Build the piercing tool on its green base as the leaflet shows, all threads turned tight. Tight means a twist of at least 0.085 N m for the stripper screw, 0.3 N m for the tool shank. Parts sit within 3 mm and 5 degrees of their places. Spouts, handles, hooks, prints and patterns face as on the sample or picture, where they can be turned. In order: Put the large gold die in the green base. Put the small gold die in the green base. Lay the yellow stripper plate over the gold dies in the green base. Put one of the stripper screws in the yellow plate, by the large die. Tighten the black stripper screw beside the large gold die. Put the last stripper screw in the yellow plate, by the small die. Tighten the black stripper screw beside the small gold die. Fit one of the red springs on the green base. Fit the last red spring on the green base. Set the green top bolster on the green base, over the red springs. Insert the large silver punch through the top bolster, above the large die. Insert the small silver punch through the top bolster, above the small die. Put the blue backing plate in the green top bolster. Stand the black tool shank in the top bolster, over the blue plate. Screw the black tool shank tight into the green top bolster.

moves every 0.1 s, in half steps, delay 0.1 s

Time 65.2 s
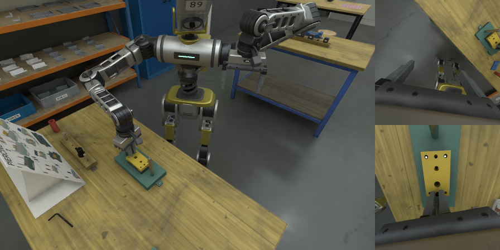C542 R442677395501600501449502414010e397619450 L548598403500600500402500519110e606551446

hold
R500500500500476500500
R500500500498434499500
R500500500498404499500
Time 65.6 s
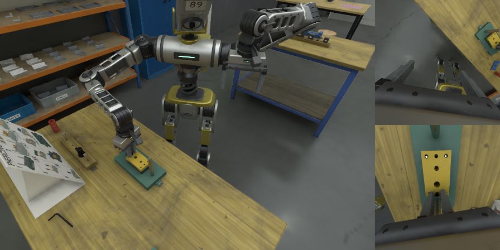C542 R442677395501600502455502411017e397619450 L548598403500600500402500519110e606551446

R500500500498394499500
R502498501498394499500
R500498500500394500500
R501500498500394500500
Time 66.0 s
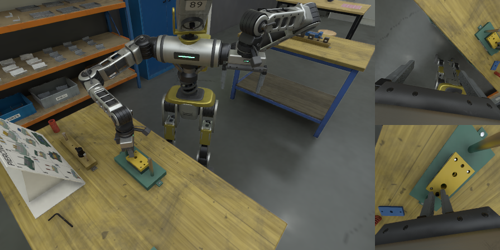C542 R442677395501600501529501404017e396617450 L548598403500600500402500519110e606551446

R501500498498394499500
R500500500498394499500
R500500500500394500500e499488497
R500500500500394500500
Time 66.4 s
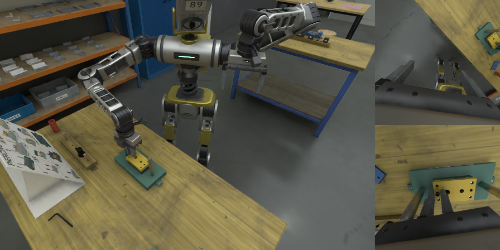C542 R442677395501600501589500454017e396616450 L548598403500600500402500519110e606551446

R500500500498394499500
R500500500498394499500
R500500500500394500500
R500500500500394500500
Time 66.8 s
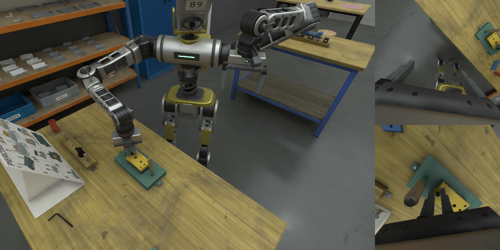C542 R442677395501600500598499522017e396614450 L548598403500600500402500519110e606551446

R500500500500394500500
R500500500500394500500
R502500501500394500500
R500500500498394499500e499488497
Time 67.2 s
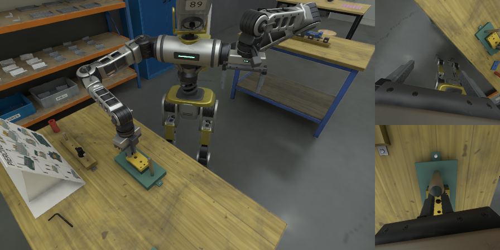C542 R442677395500600501544499590017e396613449 L548598403500600500402500519110e606551446

R500498500498394499500
R500498500500394500500
R501500498500394500500
R500502500500394500500
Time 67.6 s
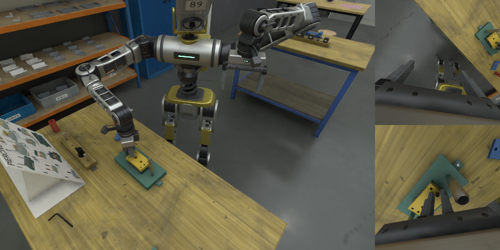C542 R442677395500600500466500594017e396611449 L548598403500600500402500519110e606551446

R500500500500394500500
R500500500500394500500
R500500500500394500500
R500500500499418502483
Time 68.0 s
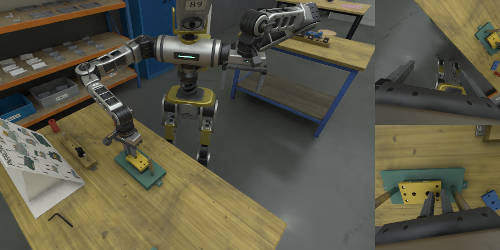C542 R442677395500600500413500550017e396610449 L548598403500600500402500519110e606551446

R500500500499462502500
R500500500500490500500
hold
R500500500500526500500
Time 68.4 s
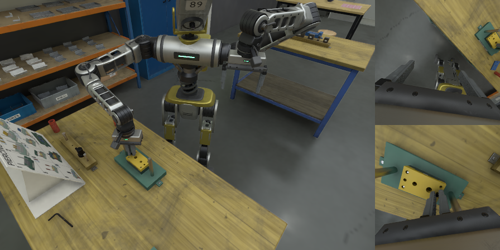C542 R442677395500600500400500504009e396609449 L548598403500600500402500519110e606551446

R500500500500568500500
R500500500500596500500e501498498
R500500500500604500500
R500500500500606500500
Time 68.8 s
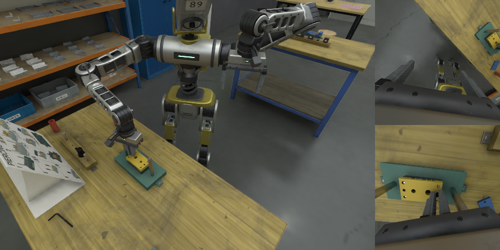C542 R442677395500600500407500537009e396609449 L548598403500600500402500519110e606551446

R500500500500608500500
R500500500501608498500
R500500500500606500500
R501500498500606500500
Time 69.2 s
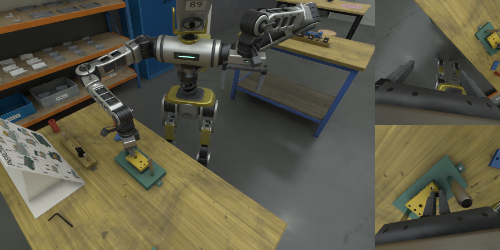C542 R442677395500600500472500596009e396611449 L548598403500600500402500519110e606551446

R501500498498606499500
R501500498498606499500
R501500498500606500500
R501500498500608500500e500500500
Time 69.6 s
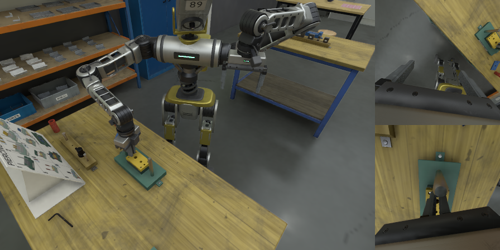C542 R442677395500600500549500587009e396613449 L548598403500600500402500519110e606551446

R499500497498608499500
R499500497498606499500
R499500497500606500500
R499500497500606500500
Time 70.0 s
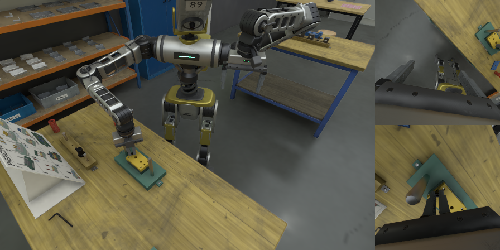C542 R442677395500600500597500525009e396614450 L548598403500600500402500519110e606551446

R499500497497606501500
R499500497499608502500
R499500497500608500500
R499500497500606500500
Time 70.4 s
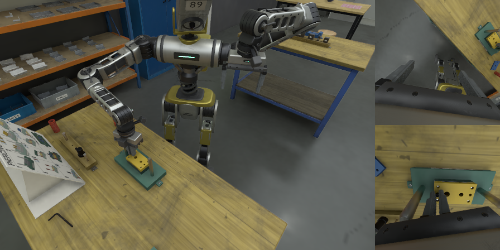C542 R443677395500600500585500448009e396616450 L548598403500600500402500519110e606551446

R498500496500606500500
R497500498500608500500e499502502
R497500498499608502500
R498500499499606502500
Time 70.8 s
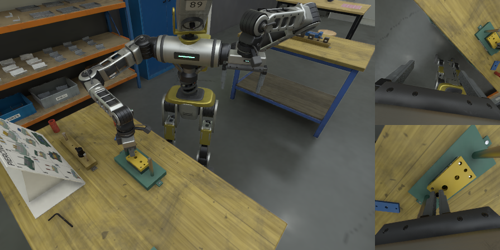C542 R443677395500600500531500405009e397618450 L548598403500600500402500519110e606551446

R498500499500606500500
R498500499500584500500
R498500499500540500500
R498500499500510500500
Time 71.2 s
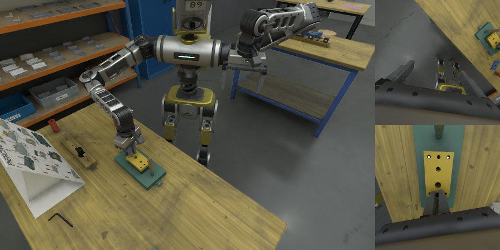C542 R443677395500600500455500411009e397620451 L548598403500600500402500519110e606551446

hold
hold
R498500499500498500510
R498500499500498500509
